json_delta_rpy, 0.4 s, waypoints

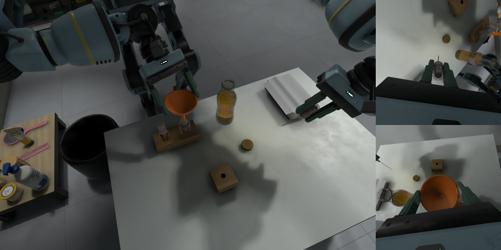R 519 -19 171, 68 17 -71, 24 -97 0, 86. L 660 270 138, -23 -45 -86, -73 -51 46, 23. Base. Camera 862 -95 565, -56 14 -82, 35 93 -8

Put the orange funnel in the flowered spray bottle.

{"right": {"position": {"x": -0.1, "y": -0.1, "z": -10.3}, "rotation": {"roll": 0.0, "pitch": -0.3, "yaw": 0.5}, "grip": 0.77}, "left": {"position": {"x": 0.0, "y": -0.1, "z": 0.0}, "rotation": {"roll": 0.2, "pitch": 0.0, "yaw": 0.4}, "grip": 0.12}, "base": {"forward": -0.6, "left": 0.3, "turn_left": 0.0}}
